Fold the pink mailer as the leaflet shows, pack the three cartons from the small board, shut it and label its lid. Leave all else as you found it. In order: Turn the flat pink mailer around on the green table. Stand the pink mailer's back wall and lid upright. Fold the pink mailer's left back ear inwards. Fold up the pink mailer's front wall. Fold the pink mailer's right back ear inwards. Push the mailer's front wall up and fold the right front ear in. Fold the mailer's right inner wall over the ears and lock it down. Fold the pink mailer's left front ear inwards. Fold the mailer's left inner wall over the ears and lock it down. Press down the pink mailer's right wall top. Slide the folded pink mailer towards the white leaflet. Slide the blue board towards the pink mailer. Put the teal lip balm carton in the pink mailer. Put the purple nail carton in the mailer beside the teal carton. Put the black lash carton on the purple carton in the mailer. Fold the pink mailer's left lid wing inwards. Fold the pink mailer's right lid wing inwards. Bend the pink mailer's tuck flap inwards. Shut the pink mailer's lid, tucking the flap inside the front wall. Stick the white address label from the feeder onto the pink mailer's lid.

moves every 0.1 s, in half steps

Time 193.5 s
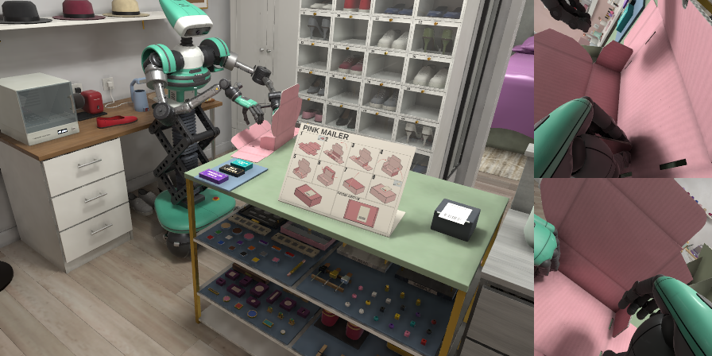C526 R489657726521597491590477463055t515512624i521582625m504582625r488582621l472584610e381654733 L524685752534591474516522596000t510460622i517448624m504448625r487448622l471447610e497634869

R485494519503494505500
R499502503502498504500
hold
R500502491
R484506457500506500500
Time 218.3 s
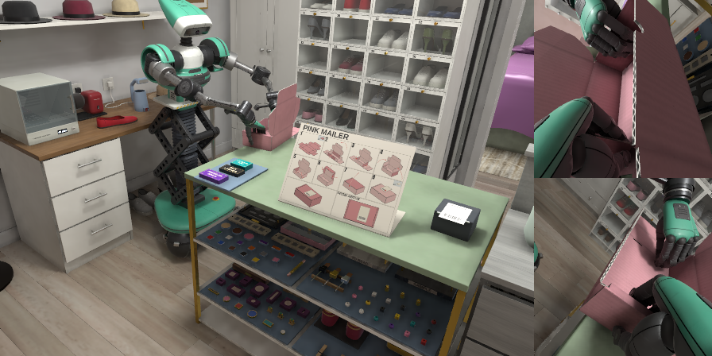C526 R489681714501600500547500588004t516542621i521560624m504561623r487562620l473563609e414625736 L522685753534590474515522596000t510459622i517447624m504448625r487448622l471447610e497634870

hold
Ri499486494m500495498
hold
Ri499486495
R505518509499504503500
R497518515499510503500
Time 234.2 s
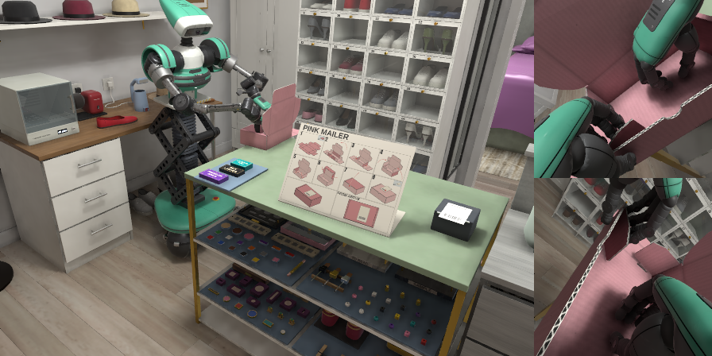C526 R503683730513599493564497577017t515534622i520563624m504568625r487568622l473570609e405643738 L500675766503600498417504556022t515464625i521422626m504433626r487442622l473447609e493642864

L502504495t502484494i500510499m500506498l500485500
Lt503474488i500515498m500509497
Li500513498
Lt504478489m500506497r500501499
Lt504479489i500505498m500506497r500503499
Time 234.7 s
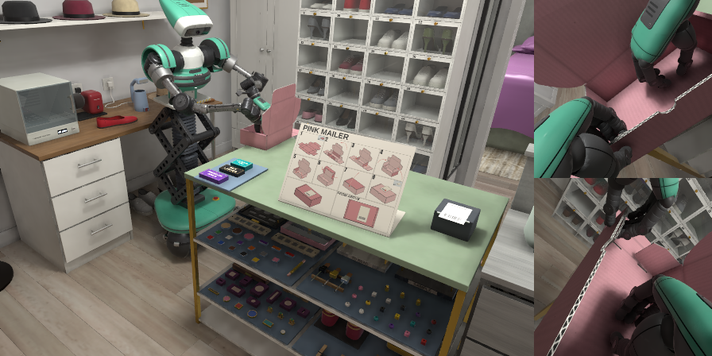C526 R503683730514599493564497577017t515534622i520564624m504568625r487568622l473570609e405643738 L500675767503600498417503556003t514455621i521436623m504438624r487435621l473432609e492642864

Lt503483492m500505498r500502499
L508496494t501494498i500501500m500502500r500499500
L510496493500500500500t500501500i500499500m500499500r500497501
L510494493501500502500t500501500i500498500m500498500r500496501l500498500
Lt500501499i500497500m500497500r500496501l500497500
L506496494501500502500t500500499i500497500m500497500r500497500l500497500
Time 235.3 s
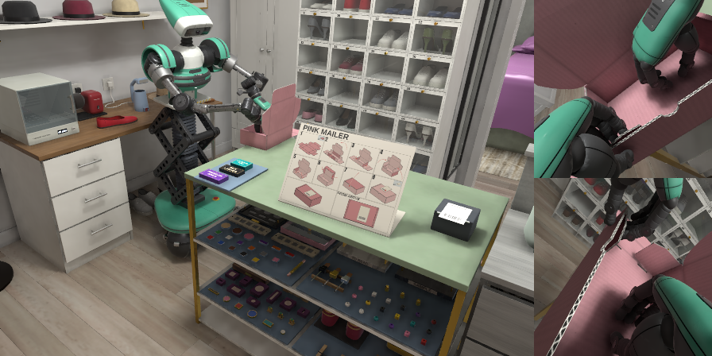C526 R503683730514599493564497577017t515534622i520564624m504568625r487568622l473570609e405643738 L500675766502600499417502556011t514460623i521433624m504436624r487432622l473430609e493642864

L506490494t500506500i500494501m500494501r500494500l500494500
L507462496t501519501i500485502m500488501r500490500l500490500e510480493
L506438499500502500500t501529500i500477501m500484501r500488500l500488500e514472493
L505450504494502492500t501528501i500472499m500483501r500484500l500486500e509482509
L503482510488504481500t500522500i500480499m500481500r500484500l500486498e502498530
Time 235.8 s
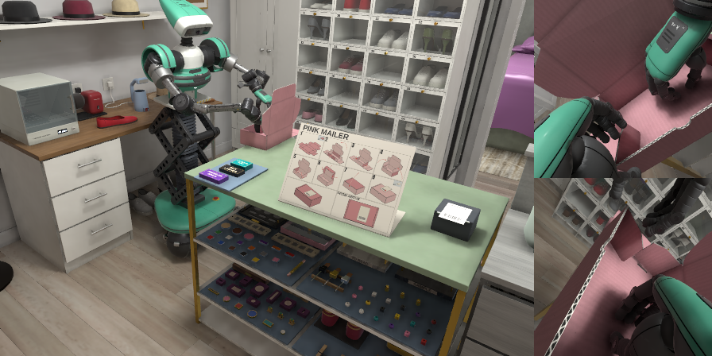C526 R503683730514599493564497577017t515534622i520564624m504568625r487568622l473570609e405643738 L502665766504600497418505557058t515487624i521409625m504419625r487417622l473415609e495638863

L501502520482504475500t500517501i500489500m500481500r500484499l500487496e499506550
L497508529479504473500t500516500i500489497m500481500r500485500l500489495
L497508538478504471500t500517497i500486493m500482497r500483497l499484491
L498508544480506470500t500517494i500485492m501484495r500484496l499481489
L501510549481506472500t500514493i500487491m501487493r500484493
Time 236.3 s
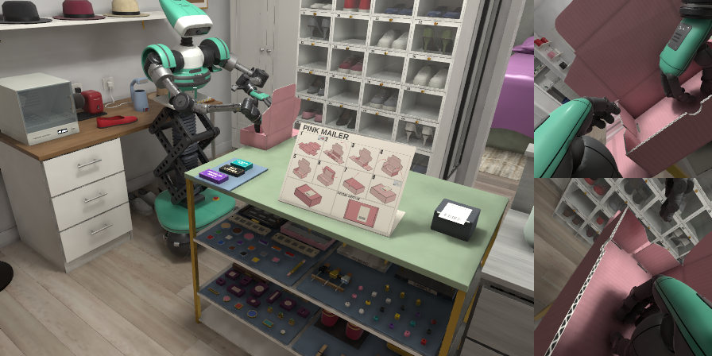C526 R503683730514599493564497577017t515534622i520564624m504568625r487568622l473570609e405643738 L501665774528594479425535556096t515513622i521386619m504390623r487391620l473395602e493640880

L505512556482506475500i500493495m500493496r500491495l499492494
L523514574483508482500i500498498m500497498l499496497
L537518591488510486500i500502502l499497497
L542526600490508489500i500504503
L534534599490506489500i500504503
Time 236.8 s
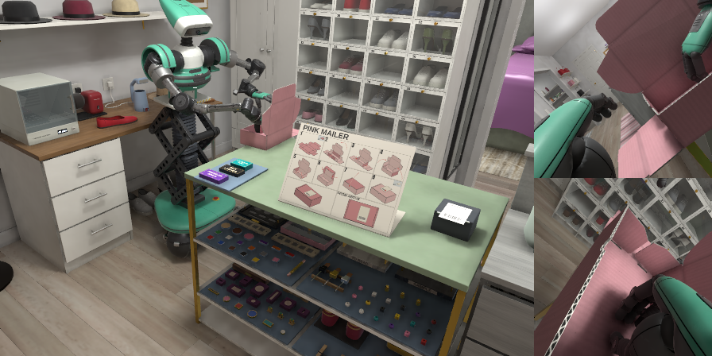C526 R503683730513599493564497577017t515534622i520563624m504568625r487568622l473570609e405643738 L507668795541584464437554555096t515522617i521381616m504383619r487382615l472388597e487629909

L523554590492504489500r500500501
L512574575492502489500
L511596546488500486500
L512606523483500482500e494554485
L512612505481504481500e497576468
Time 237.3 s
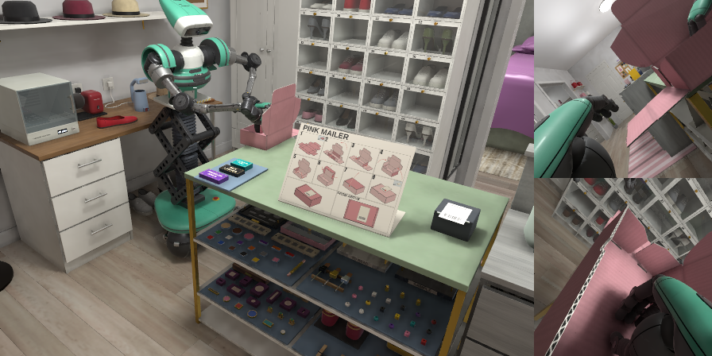C526 R503683730514599493564497577017t515534622i520563624m504568625r487568622l473570609e405643738 L510688811550574455445567550096t515523617i521384618m504383619r487382616l473389597e481626918

L515606494481508481500e494578463
L524594485489510488500
L539572475494510494500
L554540465499510498500
L560508459500508500500
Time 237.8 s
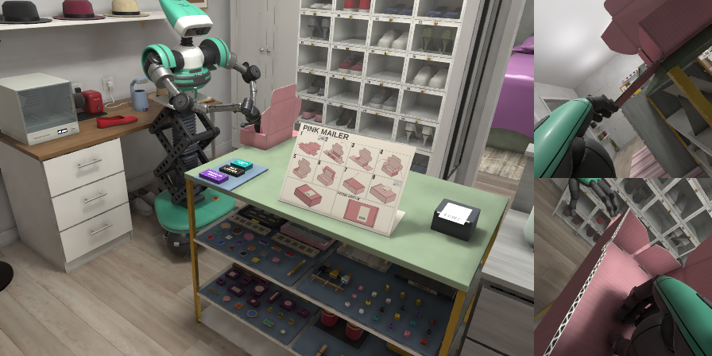C526 R503683730514599493564497577017t515533622i520563624m504568625r487568622l473570609e405643738 L518708807552564444457577547096t515523617i521384618m504383619r487383616l473389597e480641909

L545480469501506502500r501500499
L526462482503506501500l499498498
L513442491506506503500r501498498l499497497
L508422489508506507500r501498499
L505410484513504511500
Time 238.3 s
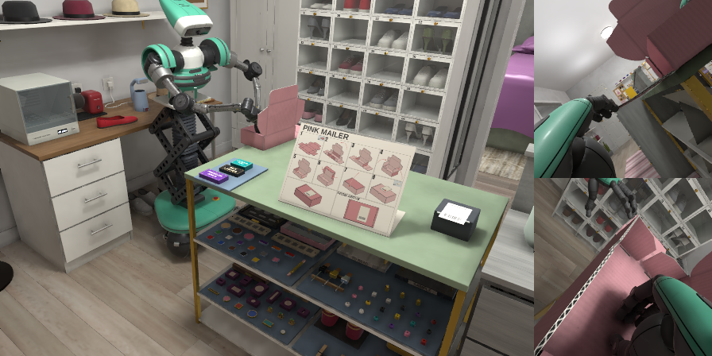C526 R503683730514599493564497577019t514532622i520564624m504568625r487568622l473570609e405643738 L524697803548566443457575551096t515523617i521384618m504385619r488383615l472389597e483635911

L500408475516500514500m500498500
L488414465515498512500m500497500
L476424458511498508500
L465436451507496505500r499500501e517490482
L456446442505494504500m500501500r499501501
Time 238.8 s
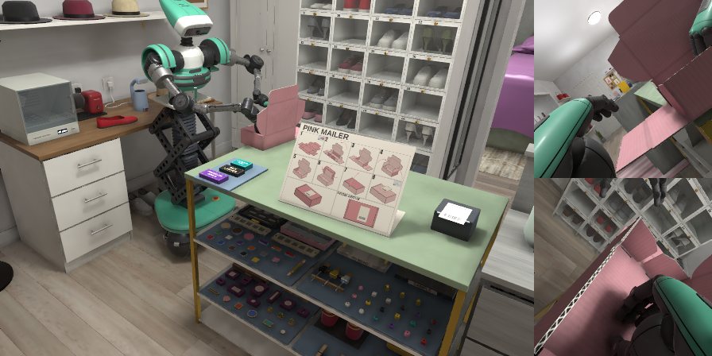C526 R503683730514599493564497577019t513531622i520564624m504568625r487568622l473570609e405643738 L520676795543575451451566557096t515523617i521384618m504382619r488382615l472389597e486626912

L448458437504494503500
L445470434501494502500
L443484431500488500500
L445498434497484499500
L463504456499488498500
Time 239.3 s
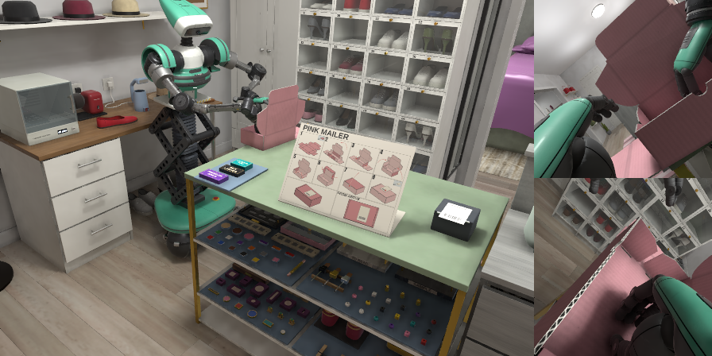C526 R503683730513599493564497577019t513531622i520563624m504568625r487568622l473570609e405643738 L506669778547576455445565552096t515523617i521384618m504383619r487383616l472388597e490638896

hold
hold
hold
hold
L527504538500510500500e502456551
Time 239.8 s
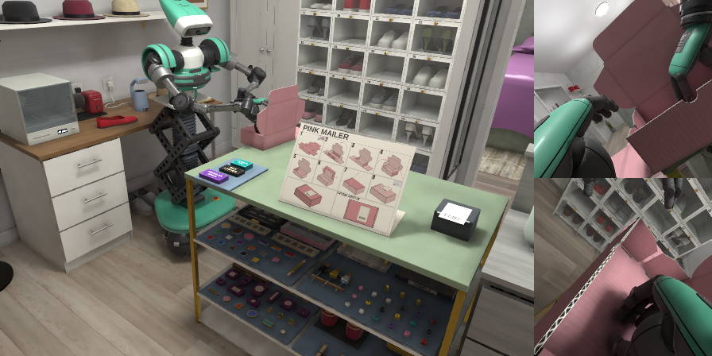C526 R503683730513599493564497577019t513531622i520563624m504568625r487568622l473570609e405643738 L505669777549576456444566551096t515523617i521384618m504383619r487383616l472388597e489641893

L550506578501518502500
L562510596501522502500
L558520592498520501500
L553540587496512497500
L547560581493504495500
